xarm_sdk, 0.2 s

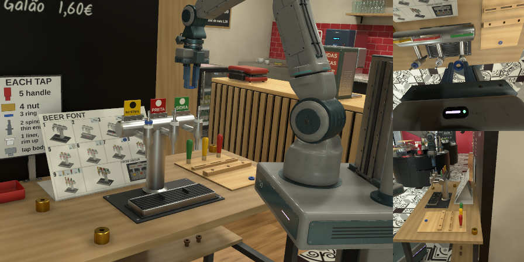R 340 -396 396, 1 0 -100, -87 -50 -1, 23. Base. Camera 531 971 581, -15 -96 -24, -99 14 6
arm.set_servo_cartesian([339.7, -396.3, 396.3, -179.6, 0.0, -60.0])
arm.set_gripper_position(181)
base.move(0.0, 0.0, 0.0)

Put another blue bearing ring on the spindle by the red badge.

arm.set_servo_cartesian([371.1, -354.7, 398.3, -179.5, 0.4, -59.7])
arm.set_gripper_position(0)
